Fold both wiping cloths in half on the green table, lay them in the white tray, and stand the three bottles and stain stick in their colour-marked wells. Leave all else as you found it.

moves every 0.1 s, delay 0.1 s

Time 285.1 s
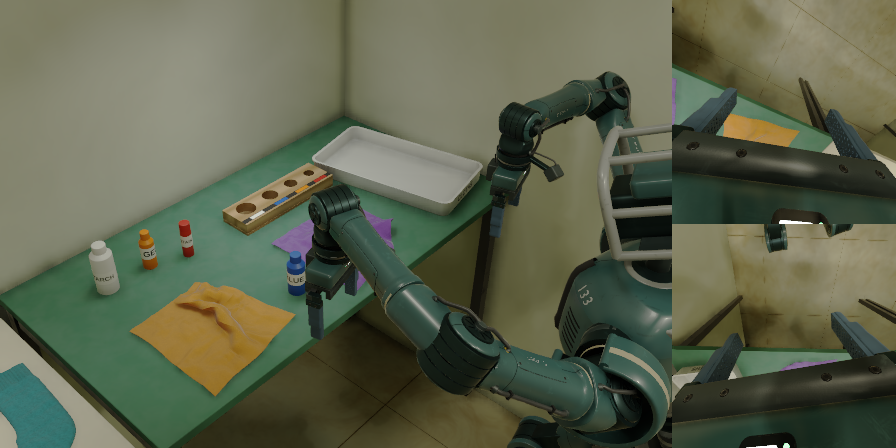C537 R582718548500600500454500411110e637675597 L497716477501600500454500411110e537675415

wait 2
R500500497499501499500
R501500493497502499500
R502501488495503498500
R503501484494504497500
R503500479492506496500e496497497
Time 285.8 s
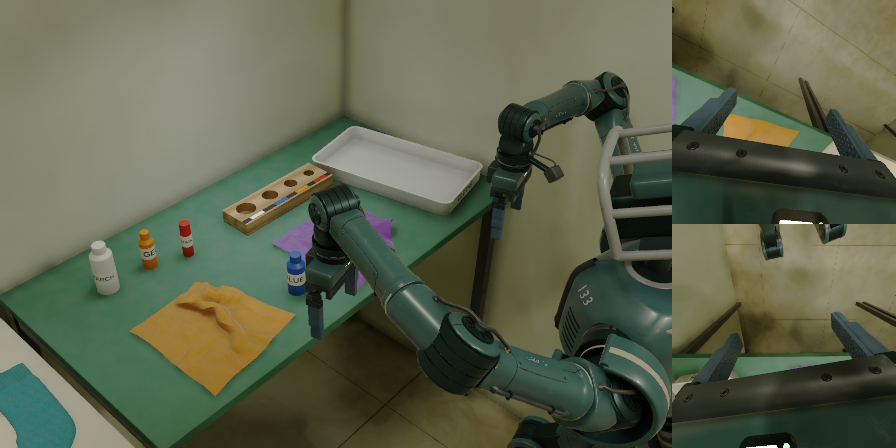C537 R582719544503600494450497413110e635675597 L497716477501600500454500411110e537675415

R504499474490508495500e496496496
R506498470488509493500e495496496
R507497466487511491500e493497496
R507495462486513489500e491496495
R508493459485514487500e490496494
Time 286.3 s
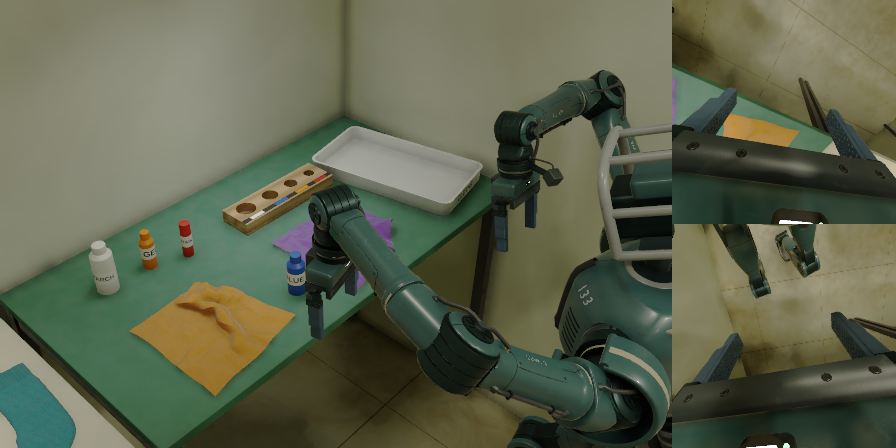C537 R586717527514595472434488426110e632673594 L497716477501600500454500411110e537675415

R509489456484516485500e490496494
R509486454484518482500e489497493
R509482452484520479500e488497492
R507478451484521476500e488497491
R505474450484523472500e487496491
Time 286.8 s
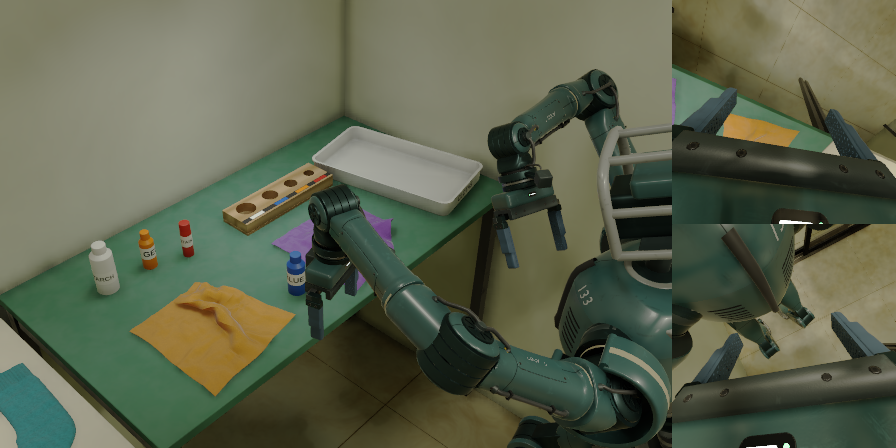C537 R590709503529576441411498454110e626671590 L497716477501600500454500411110e537675415

R503471451485524468500e487496490
R499468453486524465500e486497490
R495467456487524461500e486498490
R491468458489525457500e486497490
R486470462490525453500e487498489
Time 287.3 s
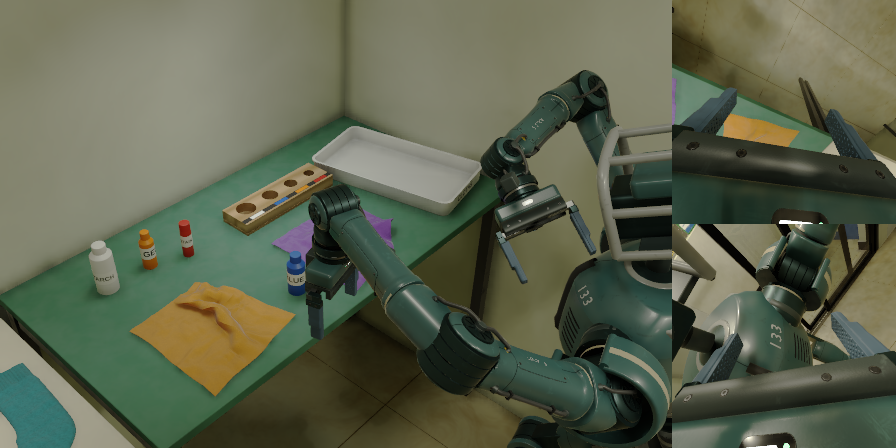C537 R589694480534538414415552490110e619668584 L497716477501600500454500411110e537675415

R480473465491524451500e487498489
R474478469493523448500e487499489
R468484473494523446500e487499489
R462492477495524443500e488500490
R455500481495526441500e488500490
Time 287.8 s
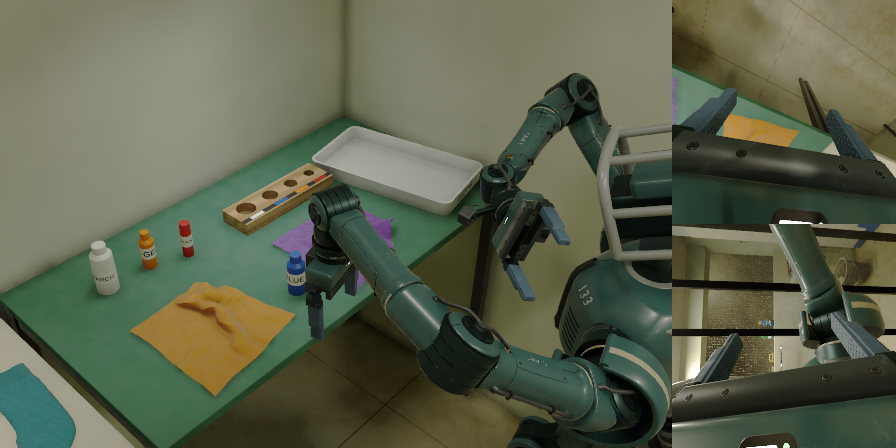C537 R575684464511504401493600504110e612667578 L497716477501600500454500411110e537675415

R448509486496529440500
R444519493498531441500
R446527501500532445500
R452530509502532451500e494502495
R461531515503530458500e495503498
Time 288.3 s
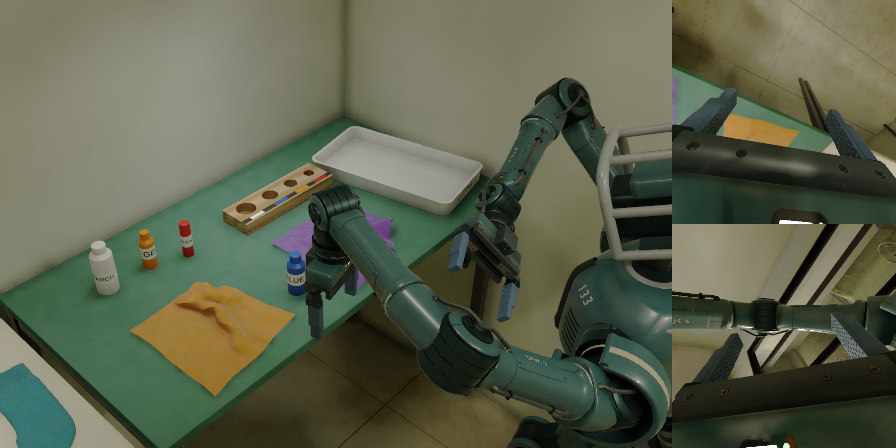C537 R548694461463516408577560479110e607668573 L497716477501600500454500411110e537675415

R469530520503529463500e495503499
R477531523504527466500e496502499
R484530525505526468500e497502498
R492530526506525469500e497502498
R500528527506525470500e497501498
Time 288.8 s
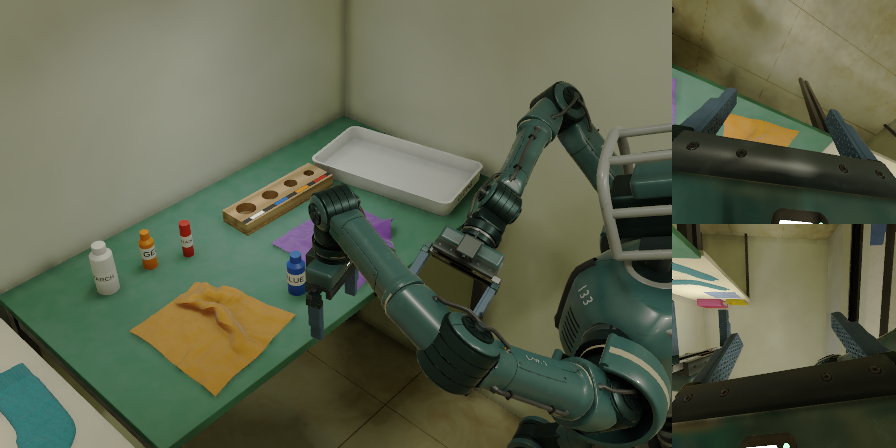C537 R537710473445552434580512442110e605669573 L497716477501600500454500411110e537675415

R507527527507524471500e497501498
R512525527507522473500e497501498
R516522526507520475500e497502498
R519519525507519476500e497501498
R522516523508518478500e497501498
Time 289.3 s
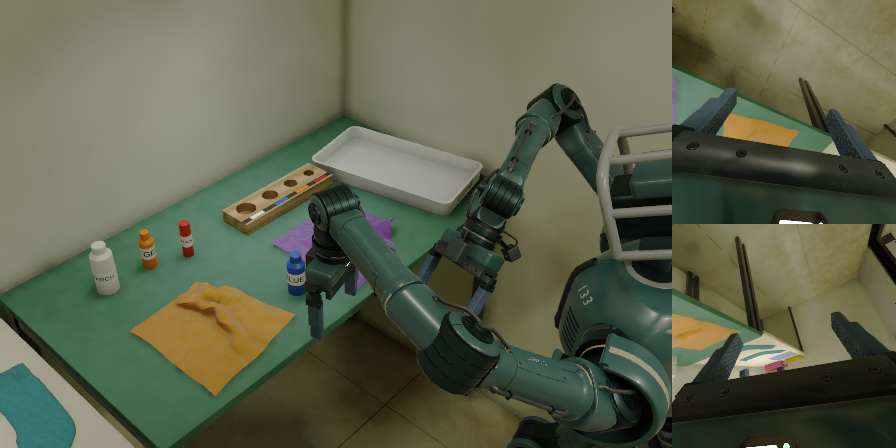C537 R544722486457582463551488415110e604670572 L497716477501600500454500411110e537675415

R524512522508517479500e497501498
R525509521508515481500e497502498
R524506519508513483500e498502498
R523504517508511485500e498501498
R522502516508510486500e497501498
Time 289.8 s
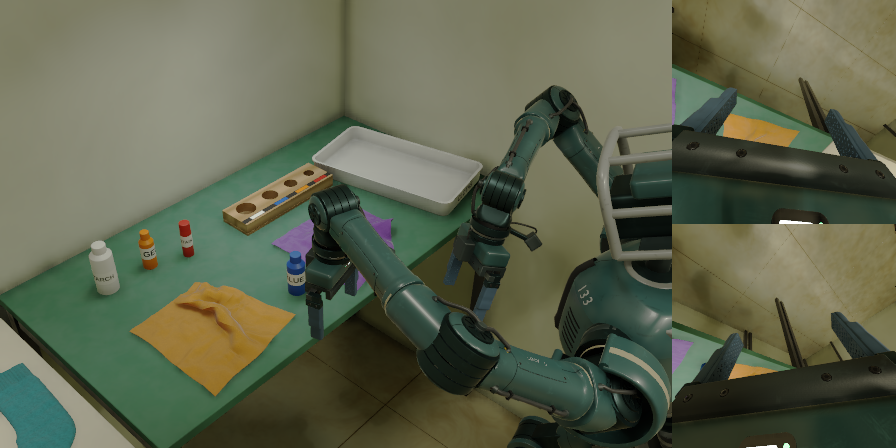C537 R556726497480597484523489403110e603671572 L497716477501600500454500411110e537675415

R520501514507509487500e497501498
R518500512507508489500e498501498
R515499511506506491500e499501499
R513498509505504493500e499500499
R510498507504503495500e499500500
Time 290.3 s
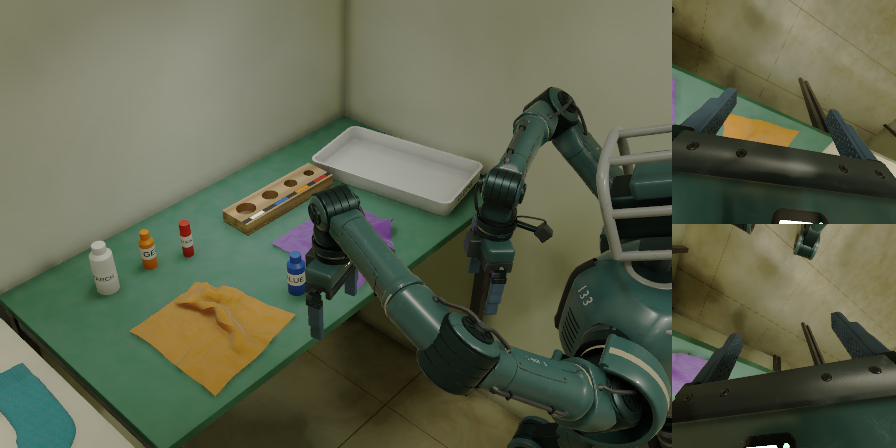C537 R565726503496600497509497400110e602671571 L497716477501600500454500411110e537675415

R507499504503503496500
R504500502
hold
hold
hold
B500501499
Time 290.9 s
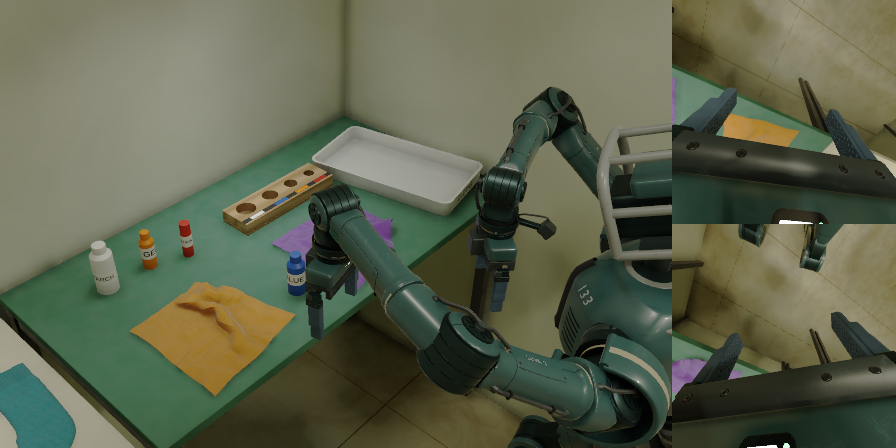C537 R567725504500600500506500400110e602671571 L497716477501600500454500411110e537675415

B502503494
R500500500 B505507485
B509511475
B512515466
B515519459
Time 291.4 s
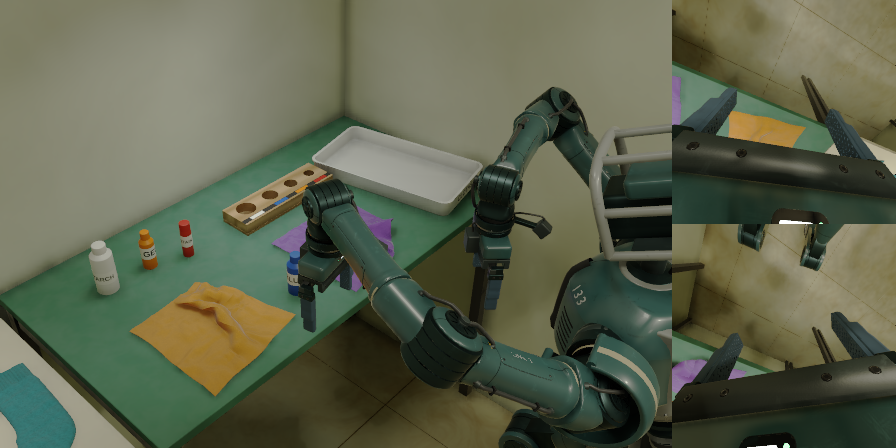C537 R564725507500600500500500400110e603671571 L492716483501600500448500414110e528675419

B518522451
B521525443
B524528436
B526531430
B528533425
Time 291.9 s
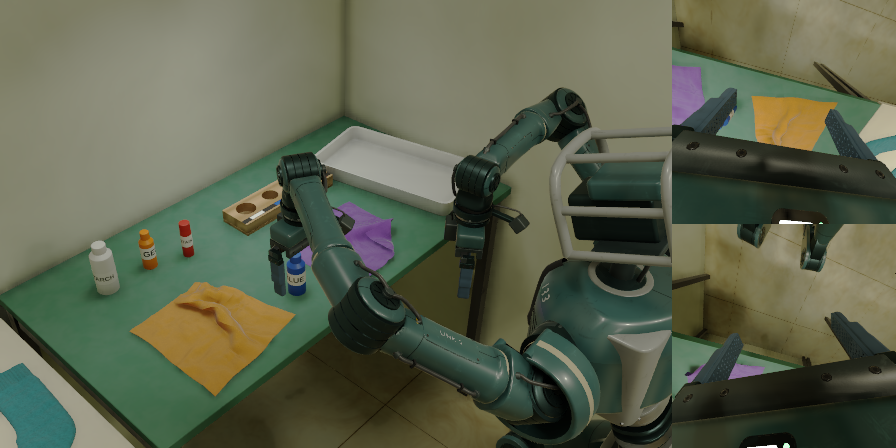C537 R555725515500600500479500402110e607671570 L480716508501600500432500427110e502675437

B529534421
B530535418
B532537416
B533538414
B533538414
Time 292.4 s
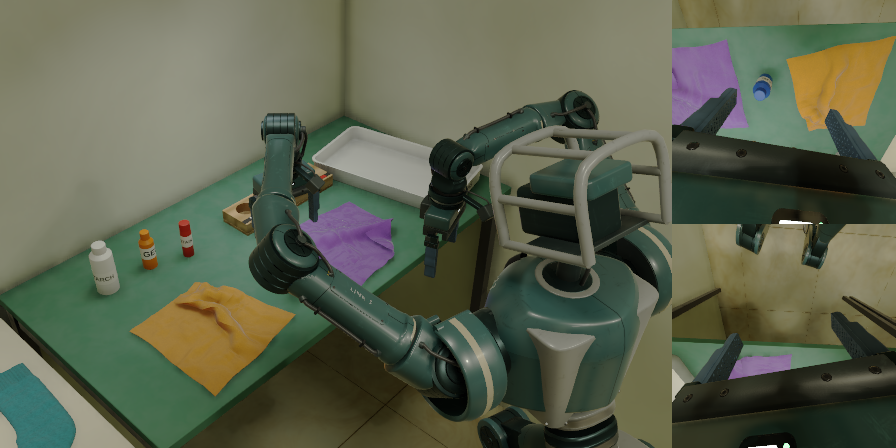C537 R546725530500600500451500413110e611671567 L472716545501600500413500450110e472675471

B532537414
B531536416
B530535419
B529533422
B528532426
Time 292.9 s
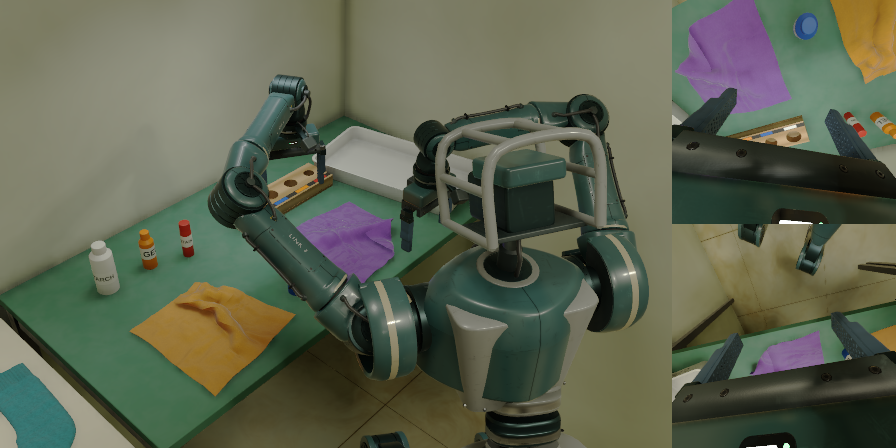C537 R542725546500600500428500431110e615671563 L475716583500600499402500478110e454675513

B525530432
B522527439
B520524446
B517521452
B514518460
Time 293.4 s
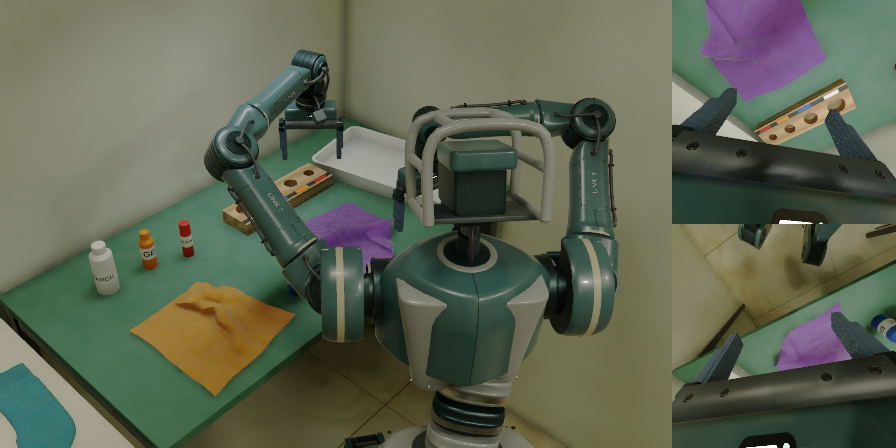C537 R542725559500600500415500448110e617671559 L485716609500600499400500500110e449675545

B511514469
B508510479
B504506488
hold
hold
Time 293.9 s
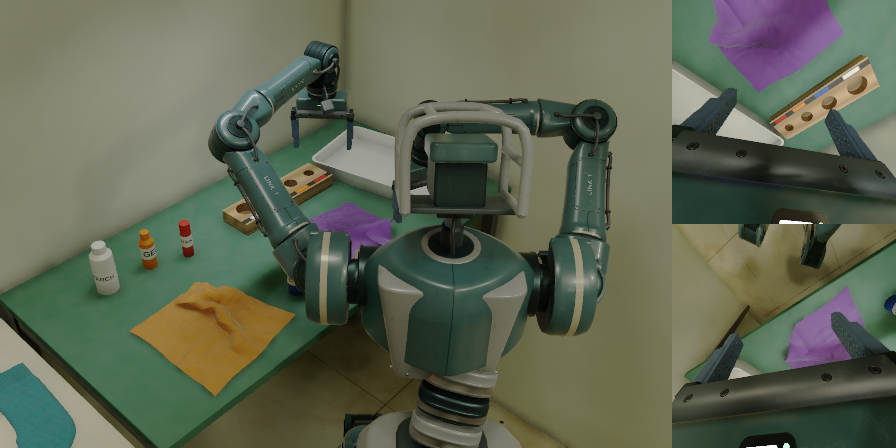C537 R542725563500600500411500454110e617671558 L489716617500600499400500507110e448675555

hold
hold
R499501500500499500460 L499502499500499500460
R497503500500499500460 L498504498500497500460
R493506500500498500460 L496507496500495500460
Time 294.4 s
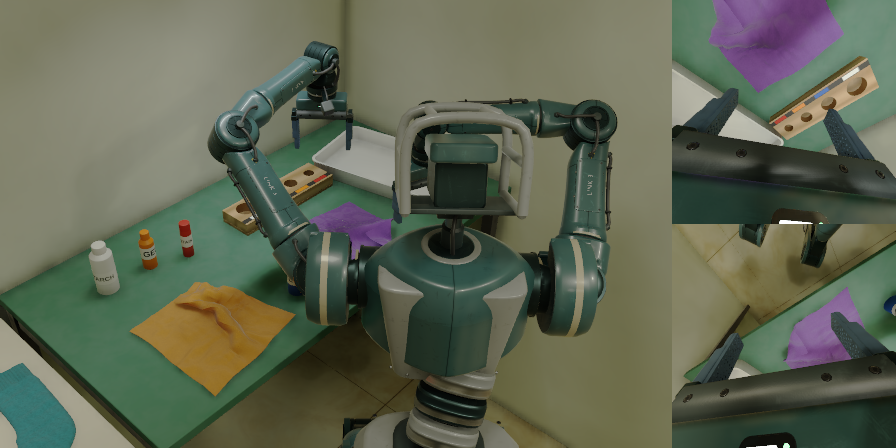C537 R542726563500600500412500453100e617671558 L488717616500600499400500505098e448675555

R491508500500497500460 L493511494500492500460
R487511499500495500460 L491515491500489500462
R484514499500494500468 L489519489500486500500
R481517499500493500500 L487522488500484500500
R479519499500492500500 L486525487500482500500
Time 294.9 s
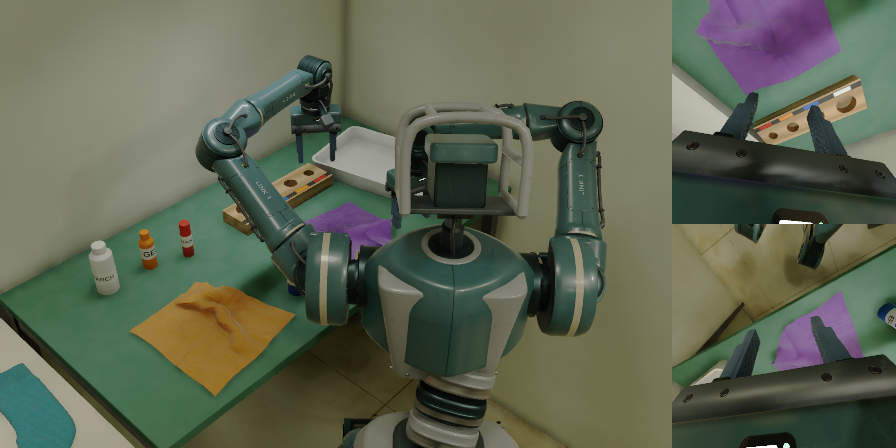C537 R535732563500600500416500446055e610674561 L484725611500600499401500484053e441678551

R478520500500492500500 L486526486500481500500e479517490
R478520499500492500500 L486526485500481500500
R478520499500492500500 L485526486500481500500
R477519499500492500500e476508504 L485525486500481500500e480521489
R477520499500492500500 L486525486500481500500
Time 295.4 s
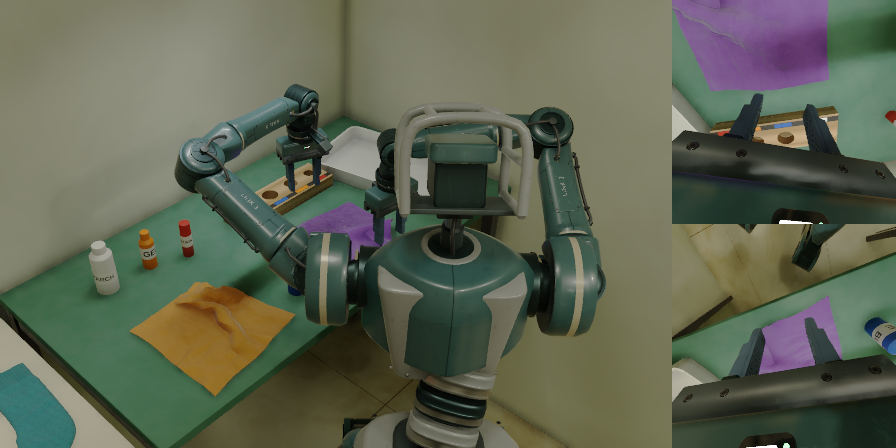C537 R523742562500600500425500434050e598679565 L476739604500600500412500452051e430687545

R477520499500492500500 L486527486500481500500e482524489
R479520499500492501500 L487527486500481500500e483524488
R480520500501492501500 L488526487500482500500
R484520500501493500500 L491524490500485500500
R488519500500495500500 L494523492500489500500
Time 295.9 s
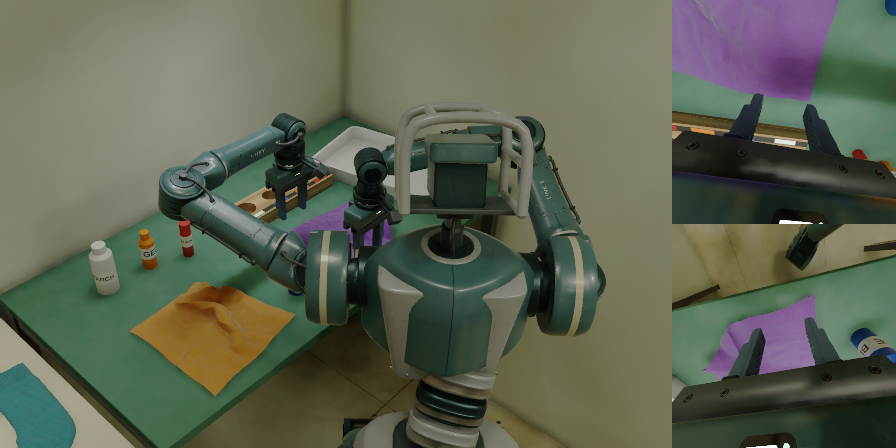C537 R513753562500600500435500424050e587685566 L470752597500600500432500426051e423698539

R493519499 L495522495500494500500e494517497
R495519499 L496520498e495514498
R497518499 L497517499
R499514499 L499514499500500500500
R500510500 L500511500
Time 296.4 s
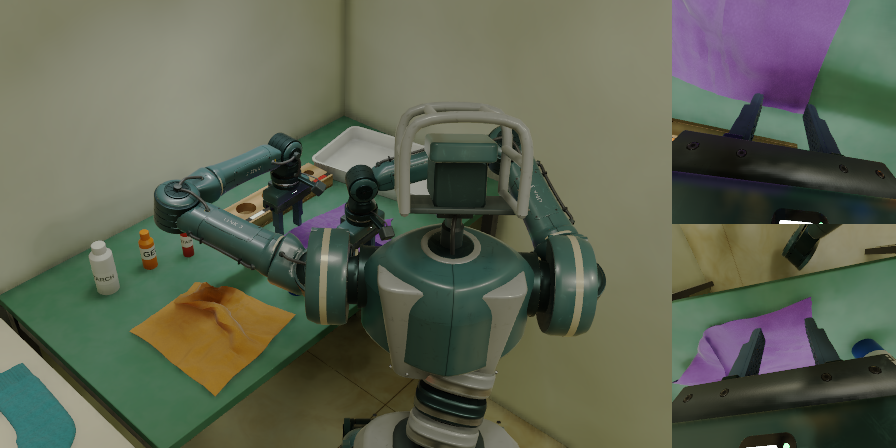C537 R510762561500600500436500423050e583690567 L468762596500600500436500423051e420703538

R500506500 L500506500
R500503500 L500502500
L500501500
hold
hold
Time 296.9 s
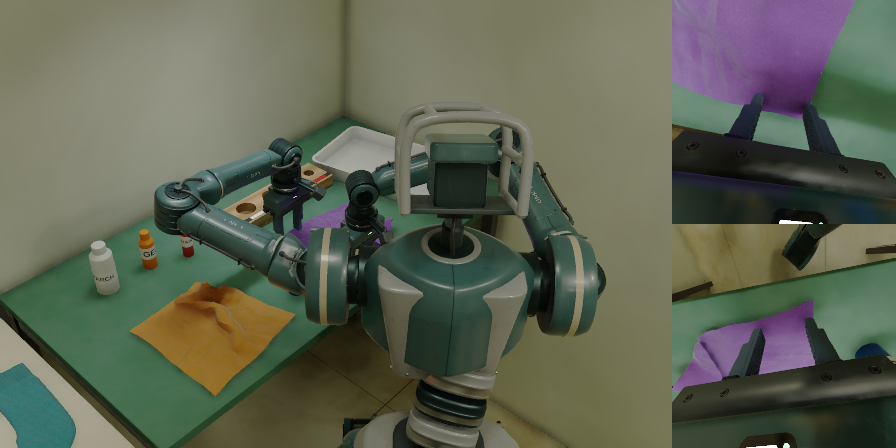C537 R510764561500600500436500423050e583691568 L468764596500600500437500423051e420704538

hold
R499503501500501500500 L500503502500501500500
R499506501 L501506503500502500500
R499508501500501500500 L501508503
R499508500 L500508501
R499507500 L500507500
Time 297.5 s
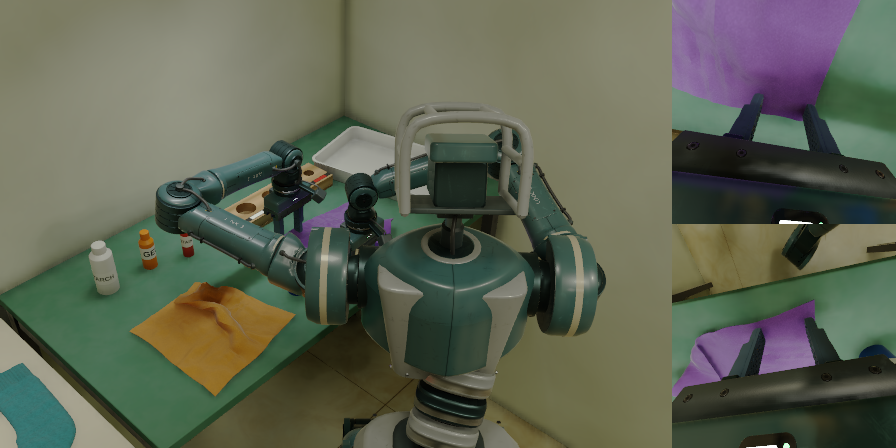C537 R510767562500600500435500424050e582692568 L468767597500600500435500424051e421704540

R500505500 L500505500
R501503500 L500504500
R500503500 L500503500
R500503500 L500503500
R500503500 L500503500
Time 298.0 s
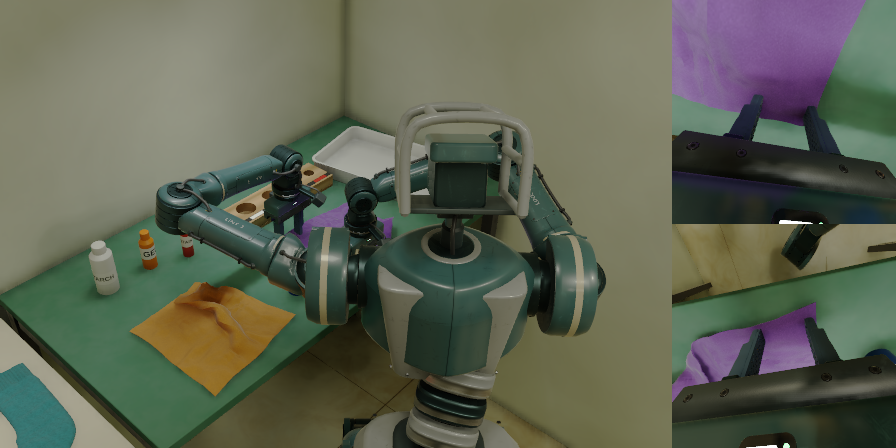C537 R510769562500600500435500424050e582693568 L468769597500600500435500424051e421705540

R500503500 L500503500
L500503500
R500502500
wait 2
R500502500500500500495 L500503500500500500495
hold
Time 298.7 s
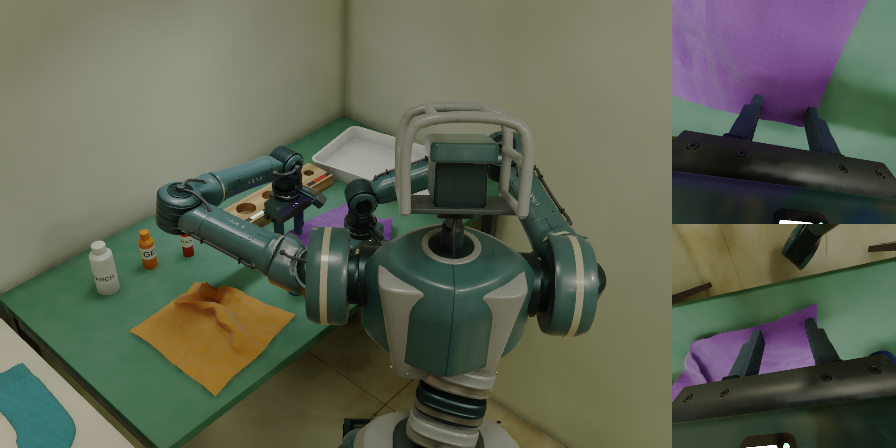C537 R510769562500600500435500424046e582694568 L468769597499600500435500424048e421705540

R500502500500500500495 L500503500500500499495
hold
R500502500500500500495 L500503500500500500495
L500503500500500500500
R500502501500500500495 L500503500500500500495
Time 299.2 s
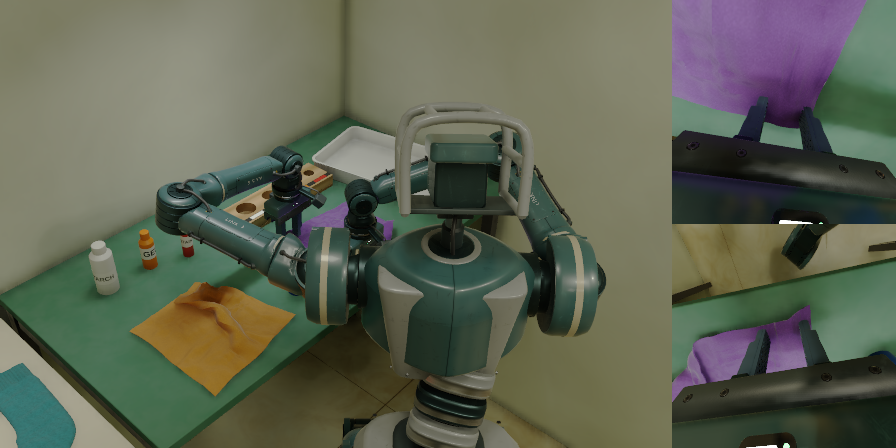C537 R510769561500600500435500424036e582694568 L468769597499600500435500424038e421705540

hold
R500502501500500500495 L500503500500500500495
hold
R500502500500500500495 L500503500500500499495
hold
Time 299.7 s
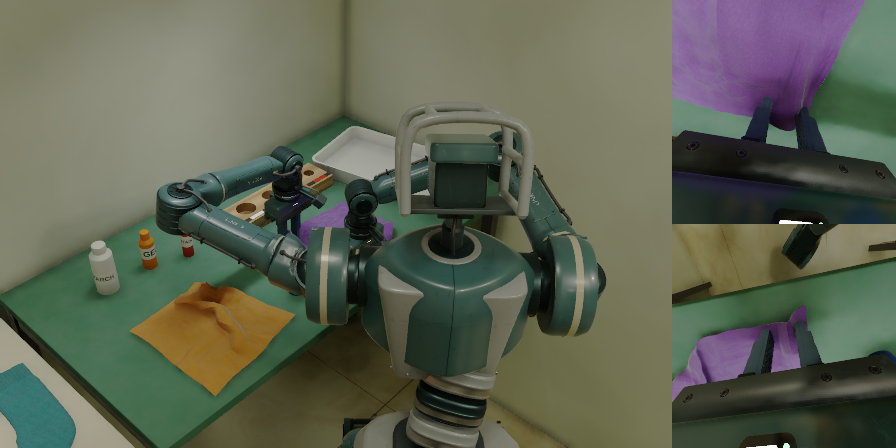C537 R510769562500600500435500424022e582694568 L468769597500600500435500424025e421705540

R500502500500500499495 L500503500500500500495
hold
R500502500500500500495 L500503500500500500495
hold
R501502501500500500496 L500503500499500499495
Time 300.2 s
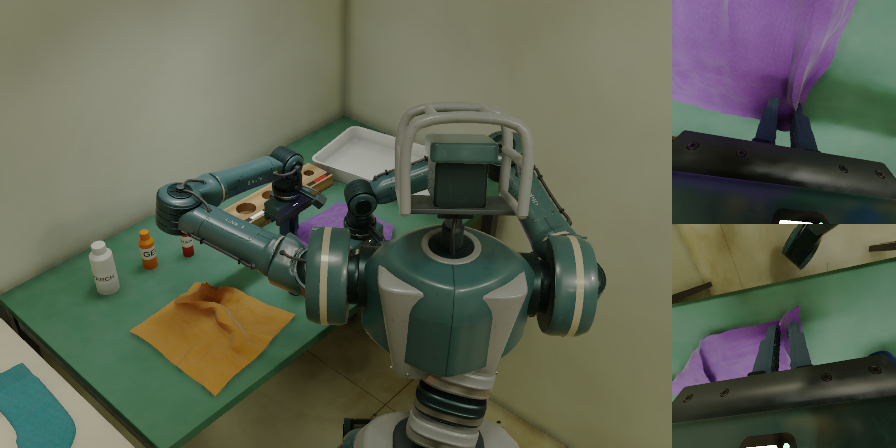C537 R510769561500600501435500424013e582694568 L468769597499600500435500424015e421705540

hold
R501502501500500499497 L500503500500500500497
hold
R501502501500501500497 L499504500500500500497
hold
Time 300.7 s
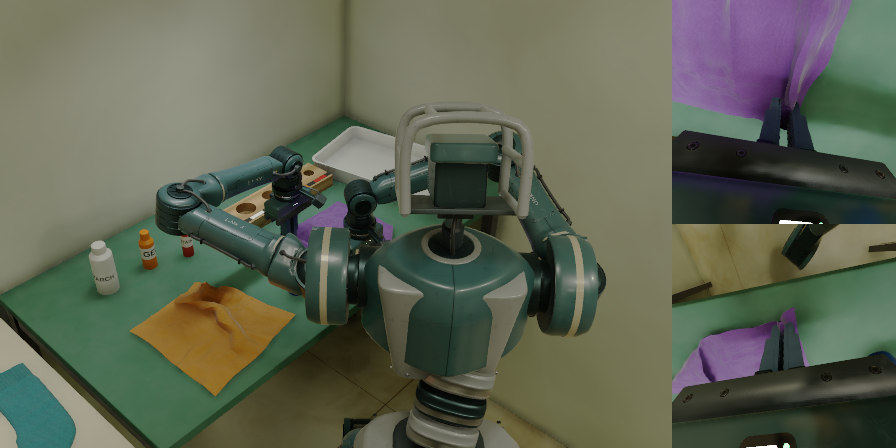C537 R510769561500600500435500424002e582694568 L469769597500600501435501424006e421705540

hold
R501502501500500499505
R501501501 L500504499499500500497
R501497501 L500500499
R501492501 L499496497
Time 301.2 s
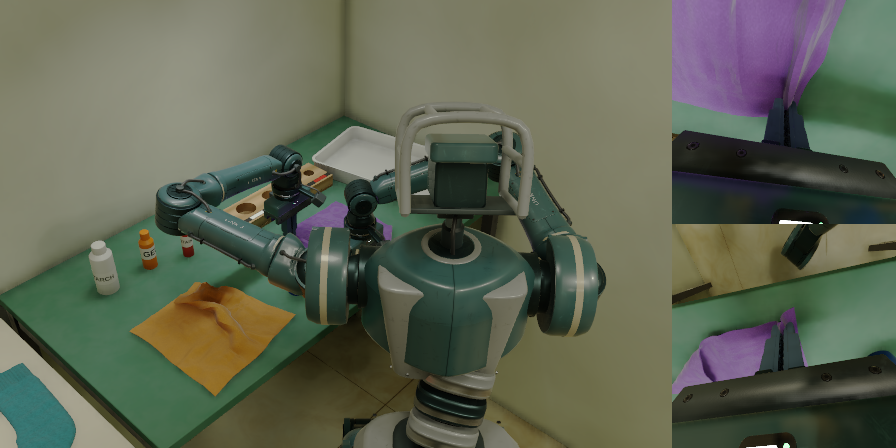C537 R510769561500600500435500424003e582693568 L469768597501600501435501424003e421705540

R500486501 L499490497499500501500
R500485500 L499487499
R500490500 L500490500500500501505
R500496500
L500500500500500500500
